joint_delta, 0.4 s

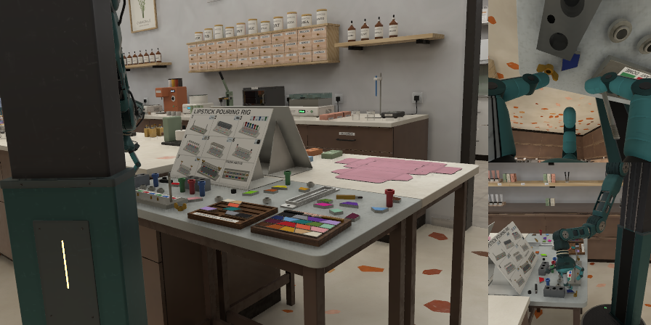R joints -13 24 73 28 -78 153, 484 171 58, -30 8 -95, -68 -71 15, 51, tips 0 -39 146, 26 15 137, -28 16 138. Torso joints 811. Base. Camera -947 -469 362, 97 13 -18, 13 -99 -5

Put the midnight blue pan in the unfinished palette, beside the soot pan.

R500499502499500499493t500503495i499500500m502498498 B500500500
